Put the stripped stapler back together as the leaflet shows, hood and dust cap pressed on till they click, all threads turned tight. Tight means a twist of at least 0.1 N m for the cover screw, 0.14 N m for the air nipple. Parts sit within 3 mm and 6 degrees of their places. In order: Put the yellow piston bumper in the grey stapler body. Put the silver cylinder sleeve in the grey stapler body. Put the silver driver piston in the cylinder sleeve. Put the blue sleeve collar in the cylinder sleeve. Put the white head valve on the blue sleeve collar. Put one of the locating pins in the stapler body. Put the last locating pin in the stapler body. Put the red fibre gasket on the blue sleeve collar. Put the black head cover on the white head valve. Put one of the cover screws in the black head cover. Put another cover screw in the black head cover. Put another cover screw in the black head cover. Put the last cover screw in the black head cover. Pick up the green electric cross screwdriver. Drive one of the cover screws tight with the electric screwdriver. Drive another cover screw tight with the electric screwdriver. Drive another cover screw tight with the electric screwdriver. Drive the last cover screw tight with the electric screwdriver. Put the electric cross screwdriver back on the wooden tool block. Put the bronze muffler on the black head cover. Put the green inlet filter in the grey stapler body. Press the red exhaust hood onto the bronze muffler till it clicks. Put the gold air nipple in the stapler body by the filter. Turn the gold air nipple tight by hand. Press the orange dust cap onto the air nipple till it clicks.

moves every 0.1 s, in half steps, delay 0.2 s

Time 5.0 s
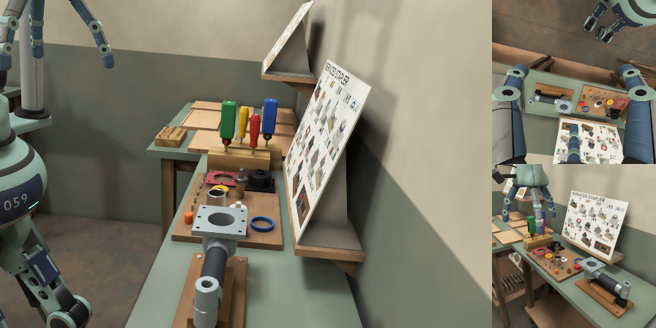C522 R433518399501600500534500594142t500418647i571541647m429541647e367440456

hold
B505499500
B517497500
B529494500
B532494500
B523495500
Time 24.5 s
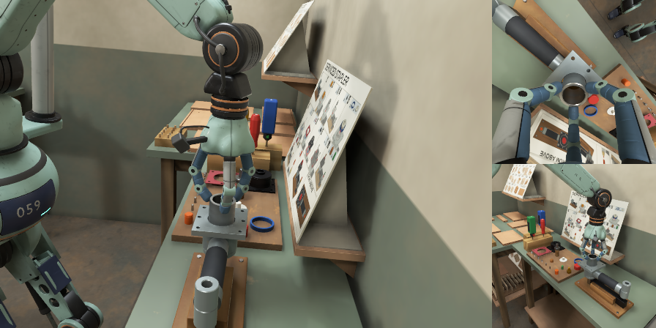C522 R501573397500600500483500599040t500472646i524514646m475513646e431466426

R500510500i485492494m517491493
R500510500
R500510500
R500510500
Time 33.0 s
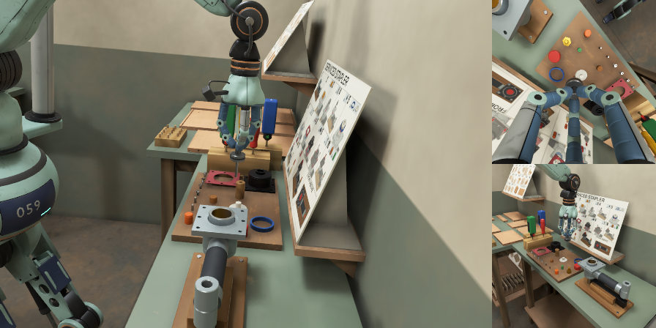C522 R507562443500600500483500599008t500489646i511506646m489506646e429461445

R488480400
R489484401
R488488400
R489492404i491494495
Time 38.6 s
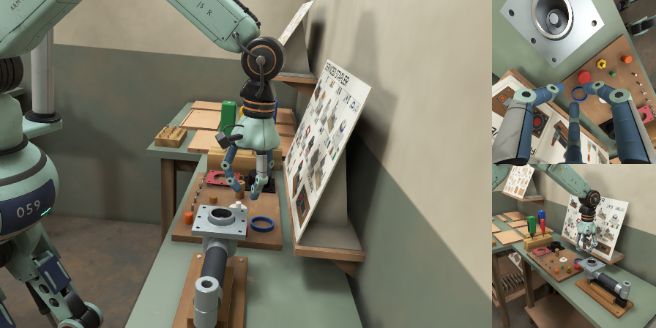C522 R515579422499600500469500595037t500473647i523513646m478513646e441473436

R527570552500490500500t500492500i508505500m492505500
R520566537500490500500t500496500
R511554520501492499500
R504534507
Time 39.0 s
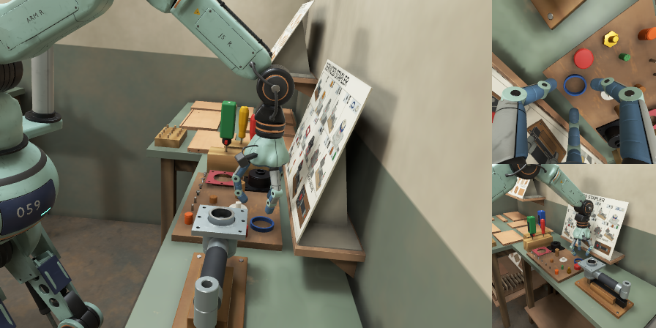C522 R523593436499600499461500592061t500461647i533519646m467519646e449484441

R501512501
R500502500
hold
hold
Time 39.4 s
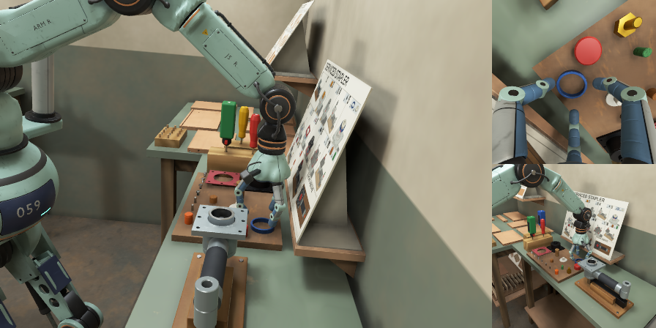C522 R524601439500600500458500591066t500459647i536520646m465521646e453489443

hold
R501494493
R501490487
R501498484
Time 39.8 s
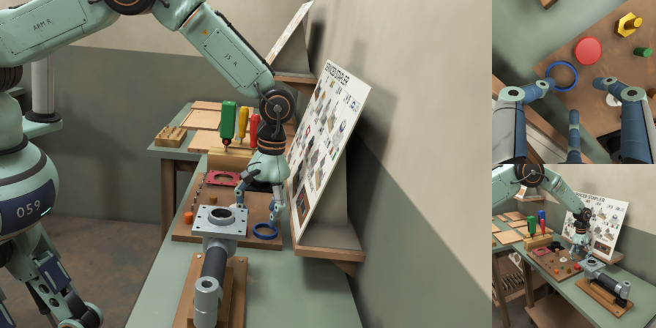C522 R524601438500600500458500591066t500459647i536520646m465521646e452489442

R501506484
R501506490
hold
hold
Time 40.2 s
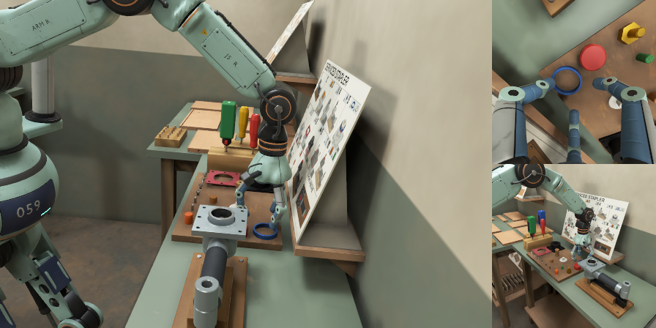C522 R525601435500600500458500591066t500459647i536520646m464521646e452489441

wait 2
R500496497497508489500
R499492493494518477500t500501500i499500500m501499500
R497494489494522475500t500505499i495497499m505497499
R497500486494522475500t500501500i499500500m500499500
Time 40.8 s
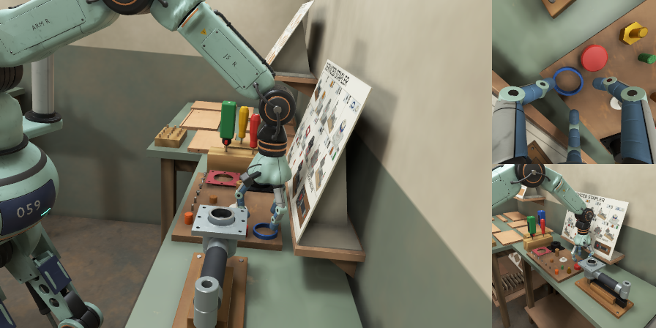C522 R525601435503600499460502592066t500459647i536520646m465521646e452488441

R500506486494524475500t500504499i496497499m504497499
R500508492496522476500t500499501i501501501m499501501
R500506497497512486500
hold
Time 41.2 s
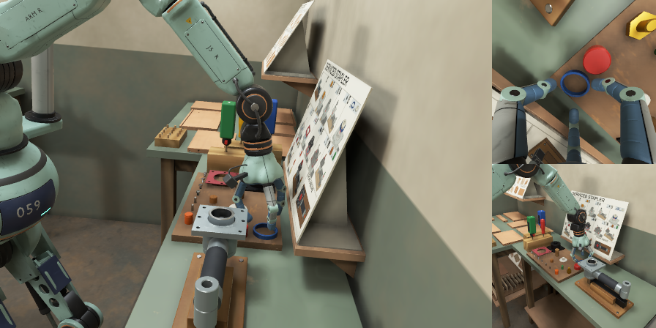C522 R525600432522597493478512597061t500461646i533519646m467519646e447480441

R500500500499500499500t500499500
hold
hold
hold
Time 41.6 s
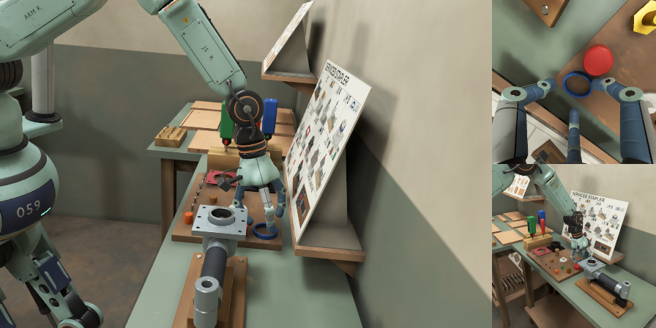C522 R525601431528596490485515598062t500461647i534520647m466520647e446479441

R500506500
R500512500
R500518500
R500520500
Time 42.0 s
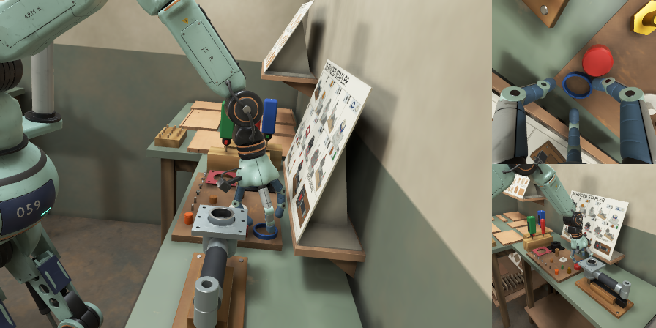C522 R525602431528596490485515598063t500460647i534520647m466520647e446479441

R500518500
R500516500i501500500
R501516499i502501501
R503516497t500506500i498499502m505497500
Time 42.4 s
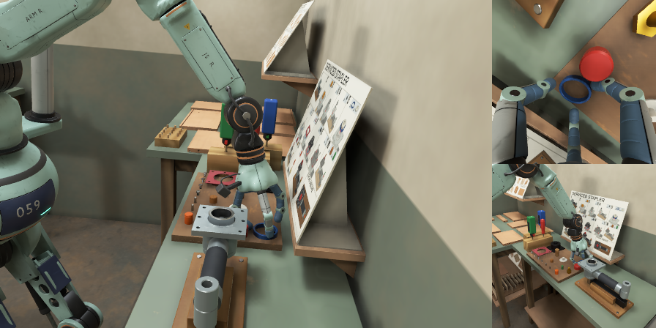C522 R525605432527596490484515598061t500460647i532519645m466520647e448481441

hold
Rt500506500m505497500
Rt500506500i499499503m505497500
Rt500506500i500499503m505497500
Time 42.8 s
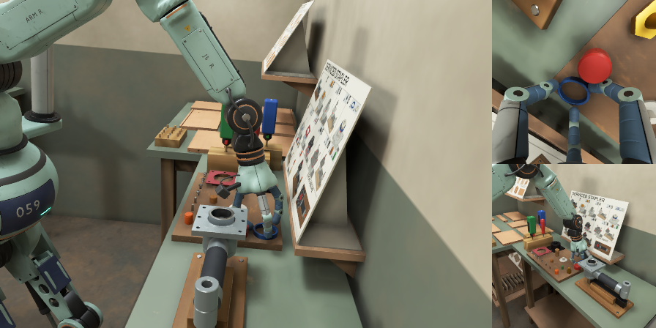C522 R525606432527596490484514598051t500465647i527516644m470518647e448482441

Rt500506500i499499503m505497500
Rt500506500i504502502m505497500
Rt500506500m501500500
Rt500503498i499500500m505498498
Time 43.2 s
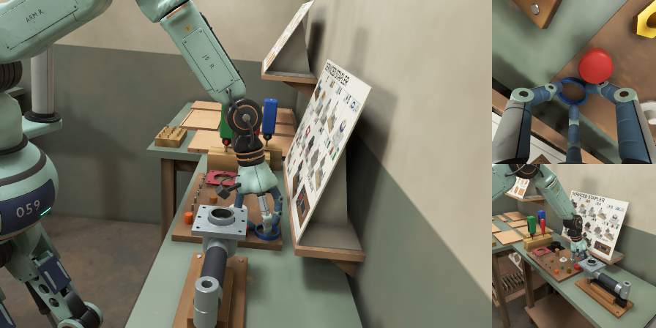C522 R525606432527596490484514598042t500472647i525514645m474515647e448482441

Rt500506497i495497499m509495496
Rt500509496i491494498m513492495
Ri491494498
R501510499
hold
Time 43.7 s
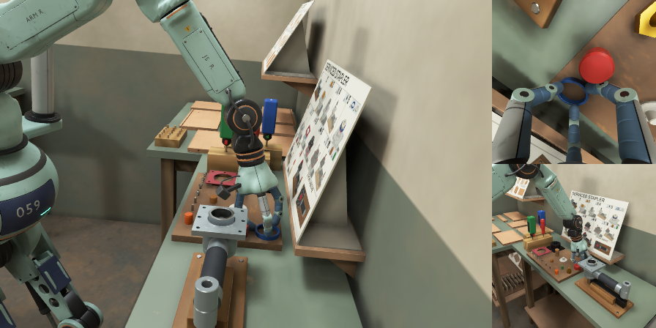C522 R525606431528595490485515598041t500473647i524514644m474515647e448482441

hold
R501502499
R501490499
R496458493500500503500
R490426484503500506500t500507498i493496498m509494497
R479408470503500506500t500504499i496498499m505497499
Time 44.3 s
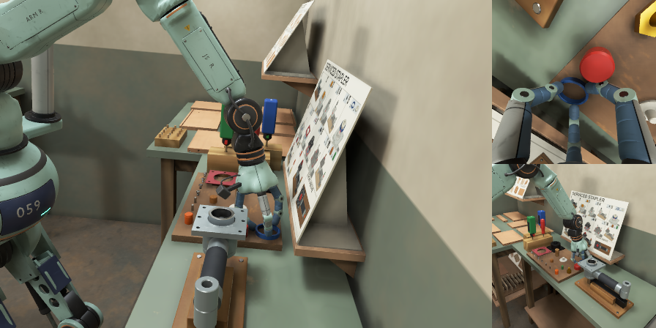C522 R525605431528596490485515598033t500476646i522513645m479513645e448481441

R470412459501500507500t500498503i503502504m497502504
R480448469t500498503i503502504m497502504
R493486490t500500502i501501503m499501503
Rt500503501i497499501m502498501
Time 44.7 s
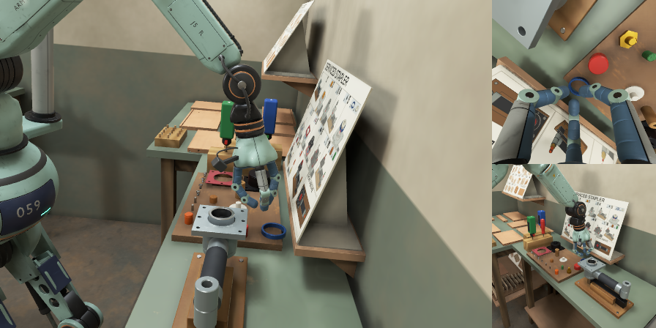C522 R521587425524597491484513598018t500483644i516509644m487508644e439470439

Rt500504500i496498500m504498500
Rt500505500i496497500m504497500
Rt500505500i496497500m505498500
Rt500505500i496497500m504498500
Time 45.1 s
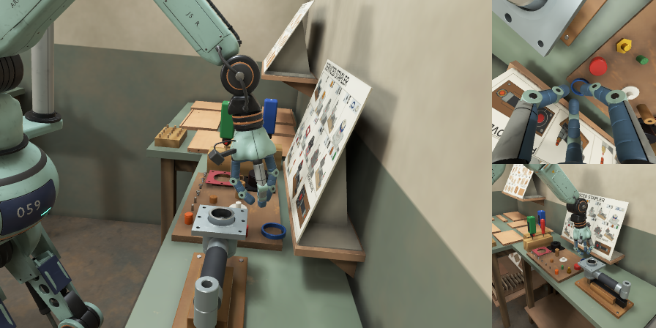C522 R520585424523597492484512598018t500484647i516510647m486508647e438469438

Rt500505500i495497500m505497500
Rt500505500i495497500m505497500
Rt500501500i500500499m500499500
R503498508501496501500t500489500i507505500m490506500
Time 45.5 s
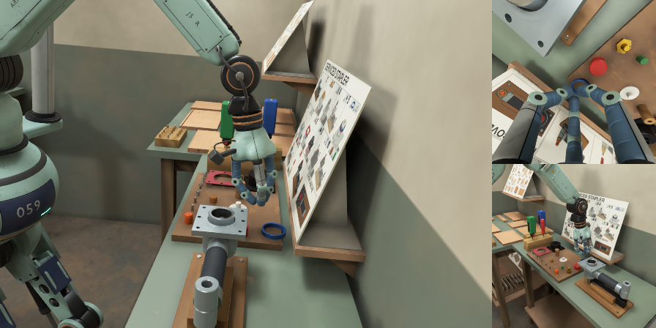C522 R520585424523597492484512598006t500490647i511506647m491505647e438469438

R506496520501492507500t500493500i504502500m495503499
R511512537501488513500t500488500i508505501m490506500
R517534554504482518500t500492500i506503500m493504500
R518552561504478521500t500488500i511506500m488507500
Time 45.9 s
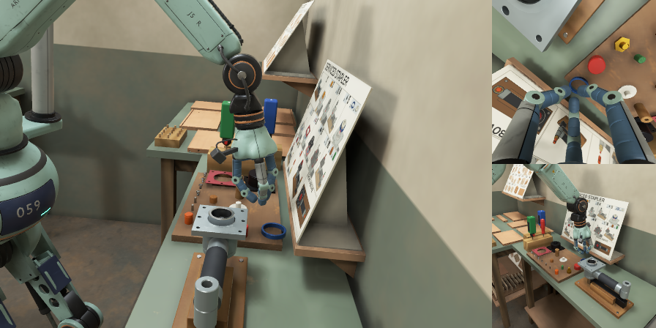C522 R520584426521597493481511597015t500484647i514508647m487507647e438470439

R517560557504476521500t500488500i511506500m489506500
R513558544506480520500t500490500i510506500m490506500
R508548528506484514500t500487500i513508500m487507500
R504530516503490508500
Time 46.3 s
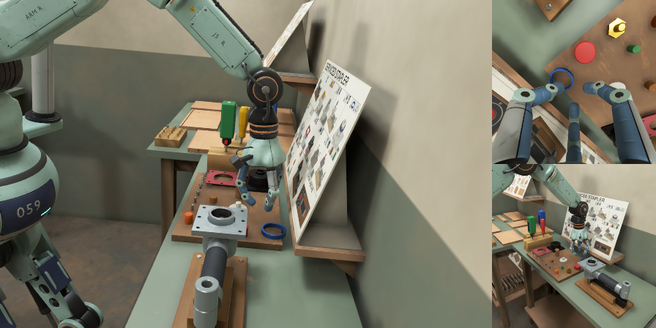C522 R524594438507600497465505593039t500472647i523513647m477514647e448481443

hold
hold
hold
hold
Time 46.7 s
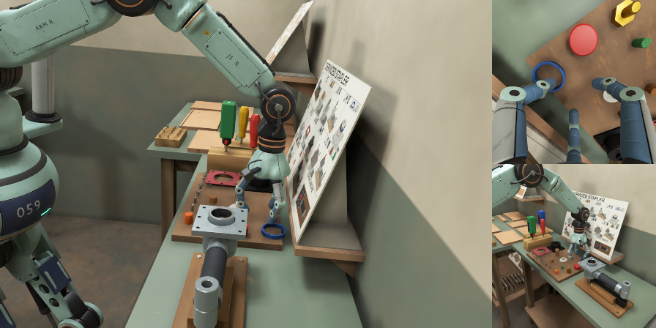C522 R525602443499600500457500590065t500459647i535520647m465520647e453489444

R500506500
R500512500
R500516500
R500518500
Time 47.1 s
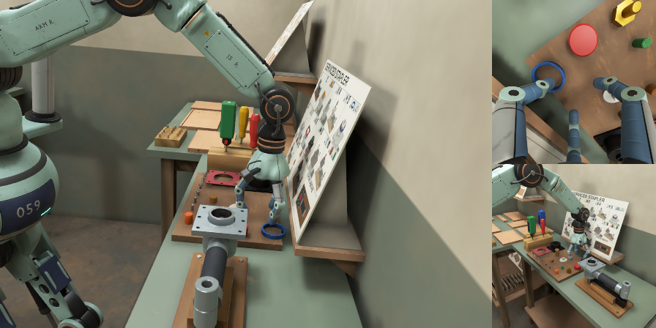C522 R524602443500600500457500590067t500459647i536521647m464521647e453490444

R500518500
R500512500
R500506500
R499506499
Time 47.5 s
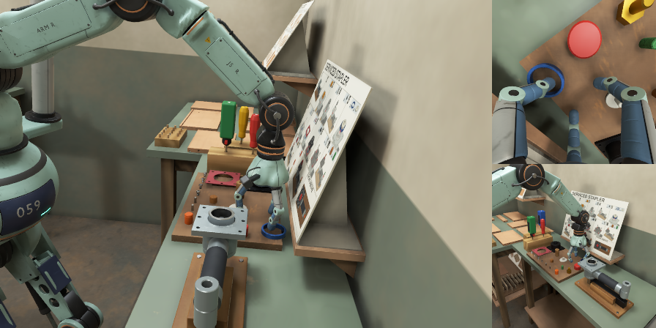C522 R524606443500600500457500590067t500459647i536521647m464521647e454492444

R496504501
R489500506
R484500510
R482500513
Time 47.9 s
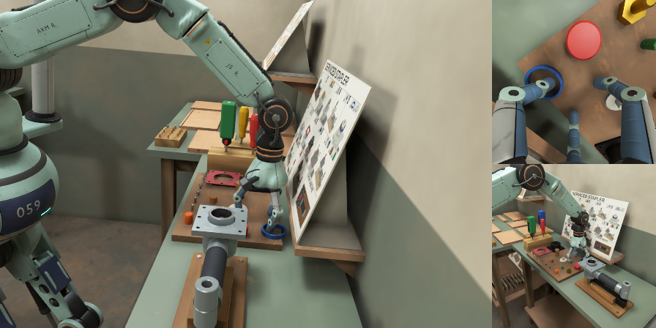C522 R524607443500600500457500590067t500459647i536521647m464520647e454492444

R477500514
R476500515
R477500514
R479500513
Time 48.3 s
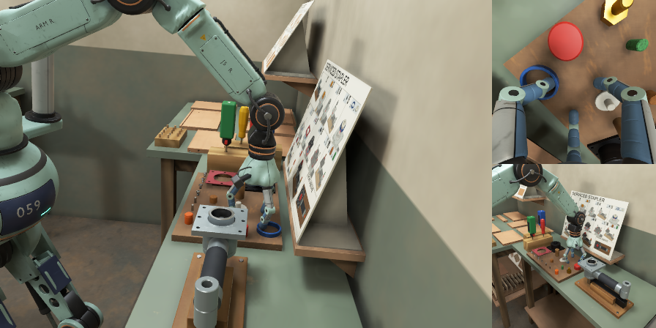C522 R519607446500600500457500590067t500459647i536521647m464520647e453489446

R483500508
R487500507
R493500504
R497500503
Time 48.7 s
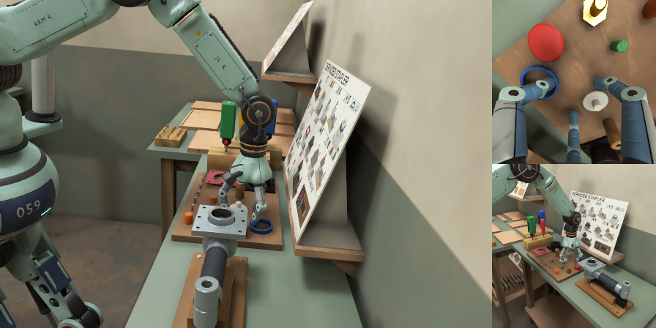C522 R515607448500600500457500590067t500459647i536521647m464520647e451485447

R500500500
R503498497
R506490497
R507484496
R507482496
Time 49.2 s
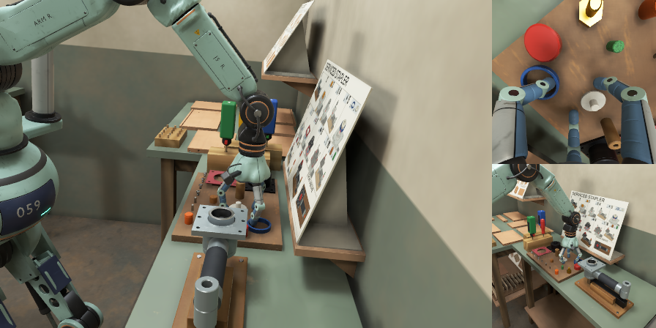C522 R515607448500600500457500590067t500459647i536521647m464520647e450485447

R504482496
R506484492
R510488487
R514492477
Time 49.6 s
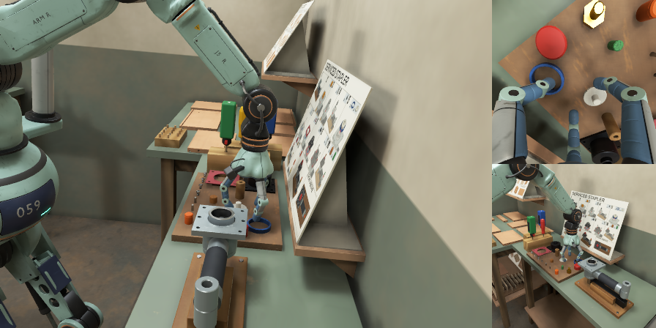C522 R516603447500600500457500590067t500459647i536521647m464520647e450484447

R516496470
R517498469
R519500470
R516500476
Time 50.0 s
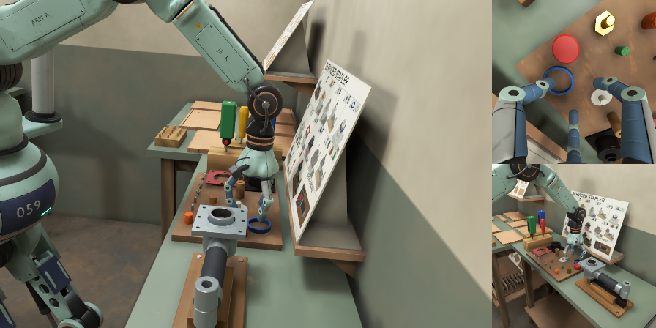C522 R519601443500600500457500590067t500459647i536521647m464520647e450485444

R510500484
R503500492
hold
hold
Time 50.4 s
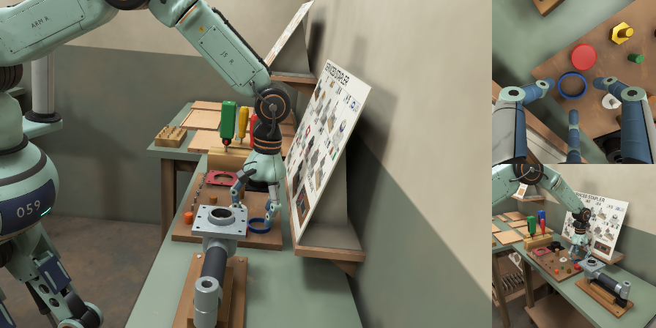C522 R522601437499600500457500590067t500459647i536521647m464520647e451487442

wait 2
R501506499
R503512500
R503518500
R500522500
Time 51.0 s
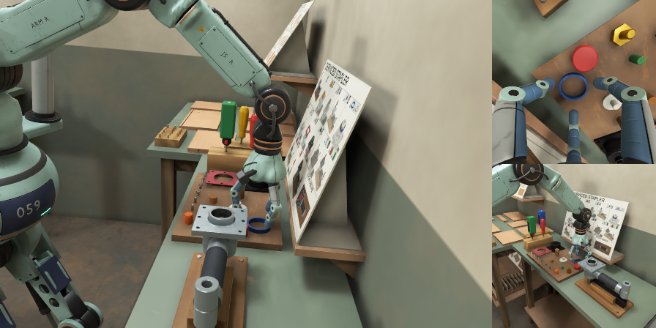C522 R522601437500600500457500590067t500459647i536521647m464520647e452488442

R500520500
R500514500
R500510500
R500506500
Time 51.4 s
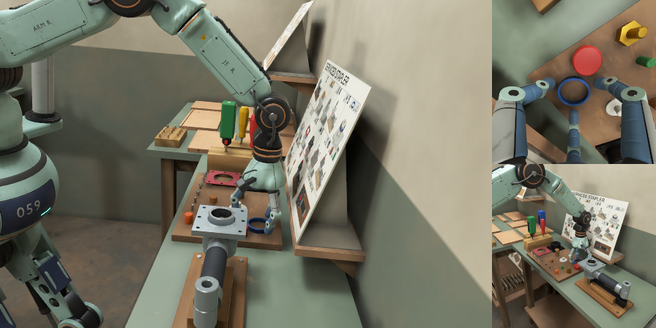C522 R522605437499600500457500590067t500459647i536521647m464520647e453490442

hold
Rt500505500i495497500m505498500
hold
Rt500506500
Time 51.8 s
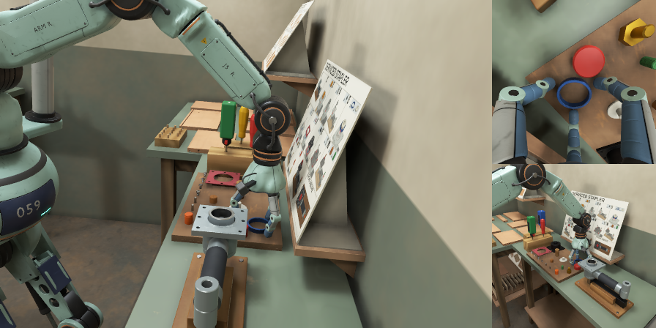C522 R522607437500600500457500590067t500459647i536521647m464521647e453491442

Rt500506500i495497500m504497500
Rt500506500i495497500m504497500
Rt500506500i495497500m504497500
Rt500503499i497498499m503498499
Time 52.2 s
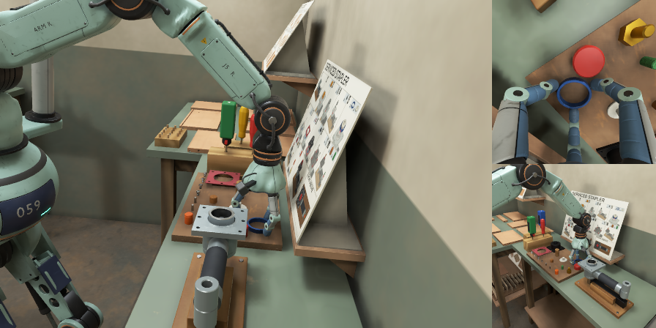C522 R522607437500600500457500590055t500465647i531518647m469518647e453491442

Rt500506497i492495497m508496497
Rt500509497i488493496m512493496
Ri488493496
hold
Rt500509497
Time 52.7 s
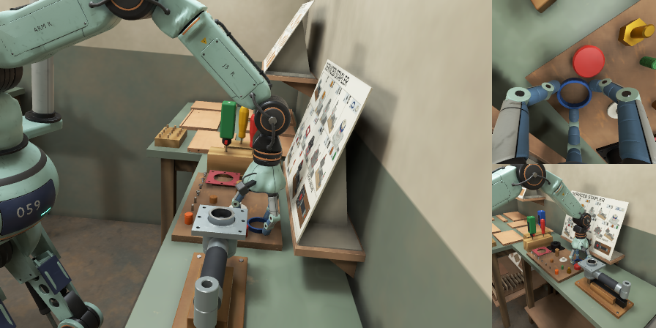C522 R522607437500600500457500590051t500468646i529517647m470517646e453491442

Rm511494497
hold
hold
R500492500
R499480499
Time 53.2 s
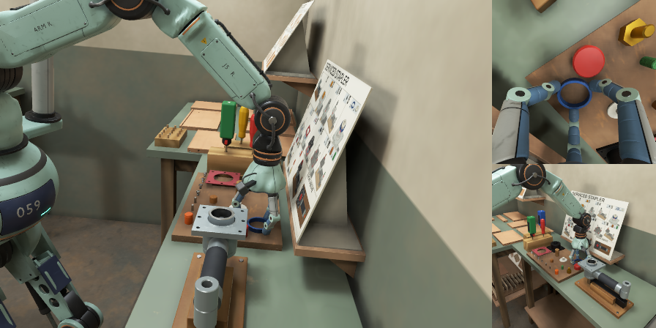C522 R522607437500600500457500590051t500468646i529517647m470517646e453491442

R497454497
R497428494
R493412487
R487404476
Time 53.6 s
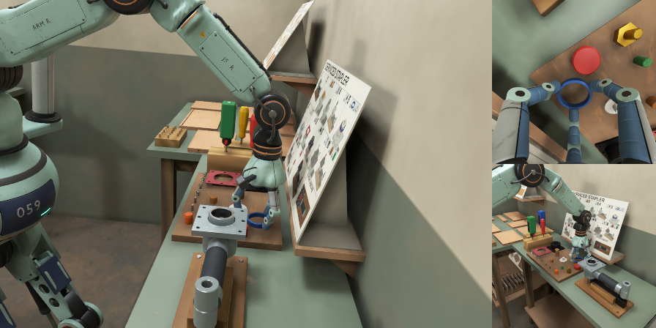C522 R522602437500600500457500590051t500468646i529517647m470517646e452488442

R480410463
R476418450
R468432436
R461448426
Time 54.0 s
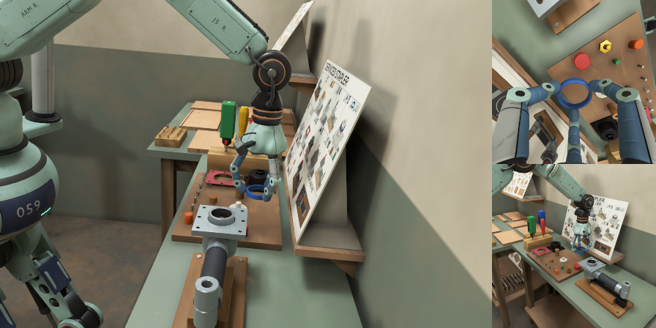C522 R519582432500600500457500590051t500468646i529517647m470517646e444476440

R457464416
R455484412
R457504414
R459518419
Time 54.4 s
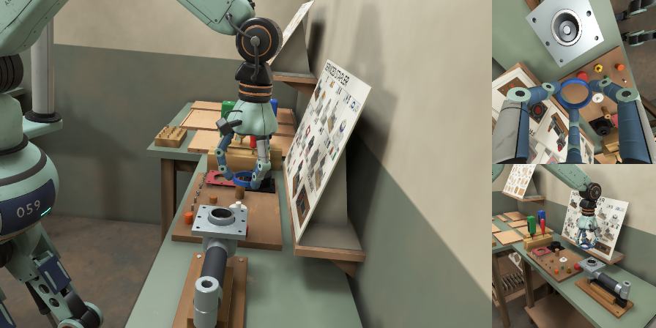C522 R511569415500600500457500590051t500468646i529517647m470517646e435468433

R469526440
R482528465
R492520483
hold
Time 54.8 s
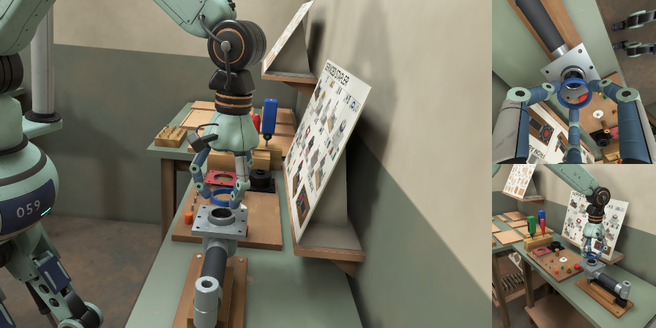C522 R502572398500600500457500590051t500468646i529517647m470517646e432467426

hold
Rt500508498i489492496m512495497
hold
hold
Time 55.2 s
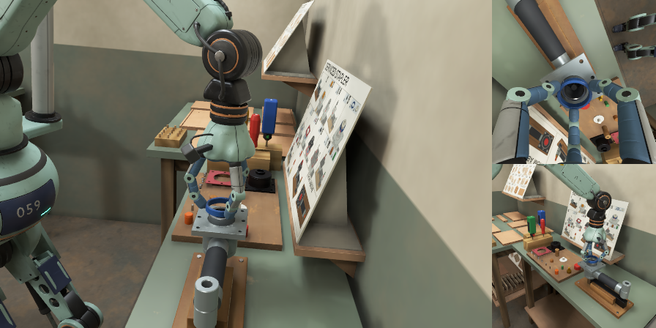C522 R501575396500600500457500590051t500468646i529517647m470517646e432467425

R500502500
R501506501
R501506501
R501506499
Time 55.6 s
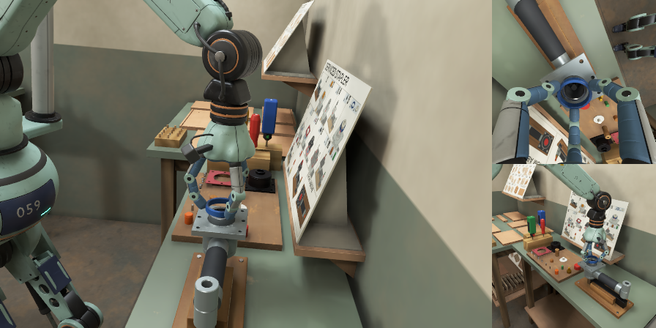C522 R501575396500600500457500590051t500468647i530517647m471518646e432467425

R501506499
R500506500
R500506500i488494496m510494497
R500508500
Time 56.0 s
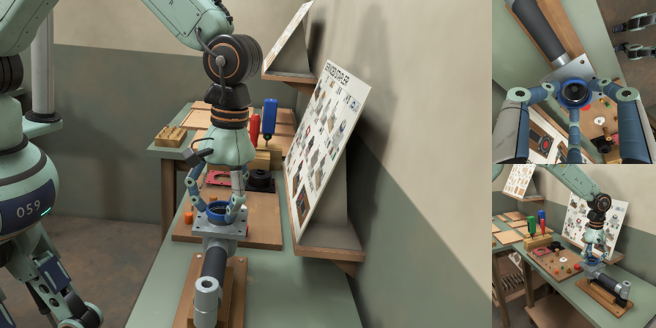C522 R502577396500600500457500590051t500468647i530517647m471518646e433468425

R500510500
R500510500
R500508500
hold
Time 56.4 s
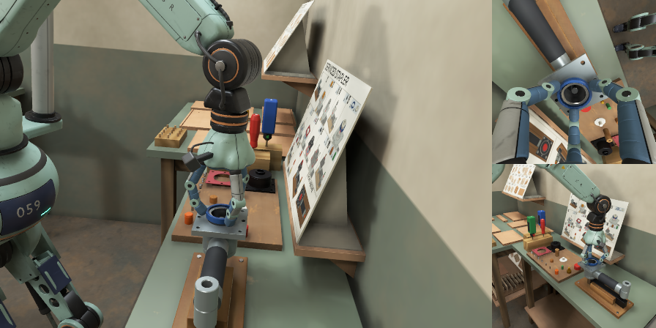C522 R502578396500600500457500590051t500468647i529517647m471517646e433469425

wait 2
Rt500504499i494497499m506497499
Rt500501500i499500500m501500500
Rt500498500i502501500m498501500
Rt500496500i503502500m497502500
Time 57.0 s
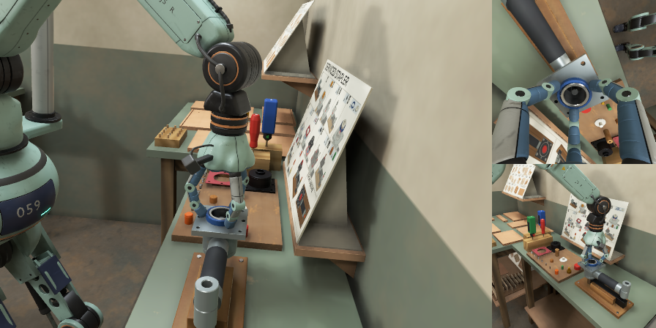C522 R502579396500600500457500590051t500468647i529517647m470517647e434469425

Rt500493500i504502500m495502500
Rt500495500m497502500
Rm499501500
hold
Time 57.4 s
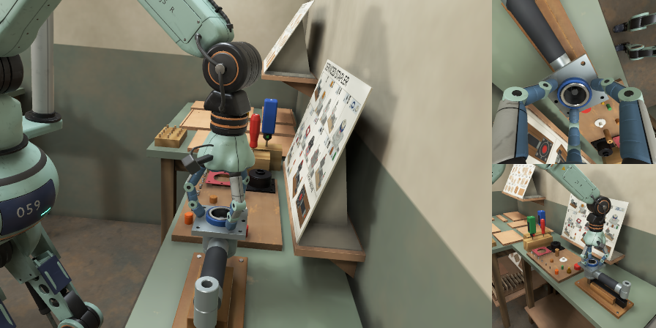C522 R502579396500600500457500590061t500462647i533519647m466519647e434469425

R500498500
hold
R500492500
R500484500
R500474511
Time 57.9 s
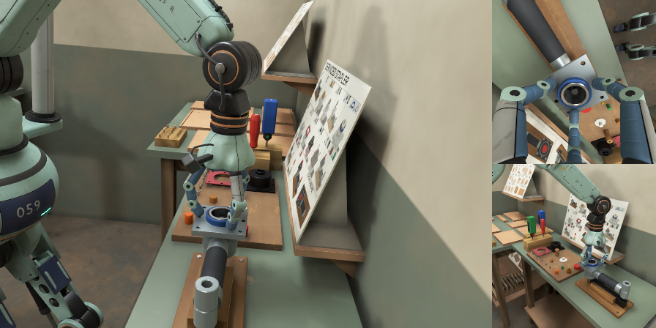C522 R502579396500600500457500590063t500460647i534520647m466520647e434469425

R504470530
R508478557t500503499i496498499m503498499
R511498582t500507499i492495498m508495498
R514514596t500505500i495497500m504497500
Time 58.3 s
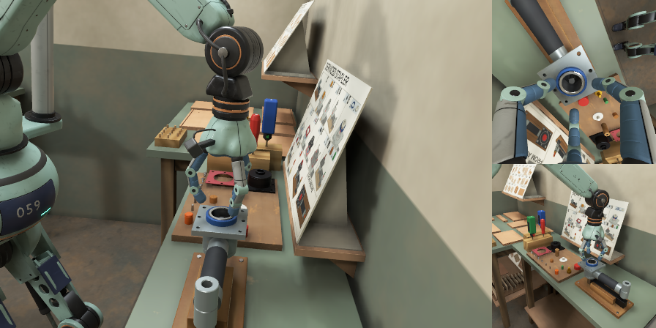C522 R502573401500600500457500590063t500460647i534520647m466520647e432467427

R515526603t500504501i496498501m503498501
R514532602t500508501i495497501m506497501
R515536598t500504499i495497499m505497499
R514542596t500504500i496497500m503498500
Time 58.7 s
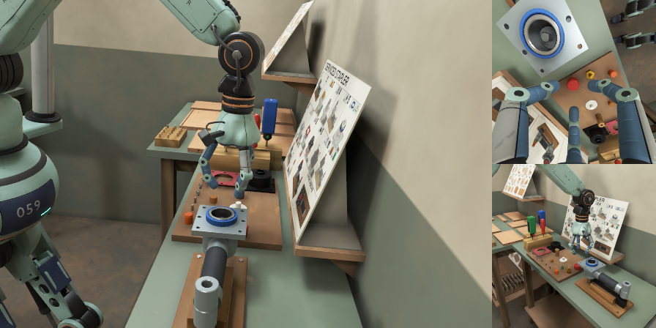C522 R505577422499600499457500590050t500467647i528516647m471517647e433466435

R512548595t500505500i496497500m504497500
R511552591t500504500i496498500
R512558586t500505500i495498500m504498500
R510558569t500505500i495498500m504498500
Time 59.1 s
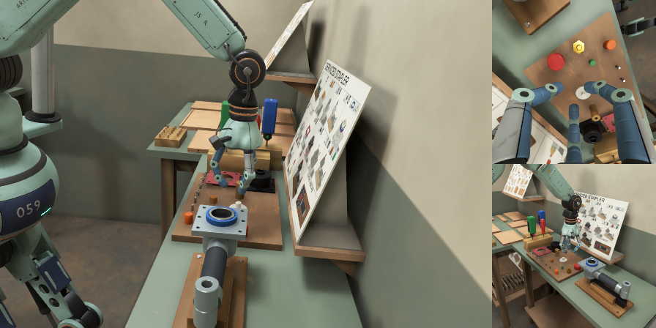C522 R508587444499600499457500590036t500474647i523513647m477513647e439470444

R507550541m504498500
R503534520t500503498i496497498m505497498
R500514506t500501500i499499500m502499500
hold
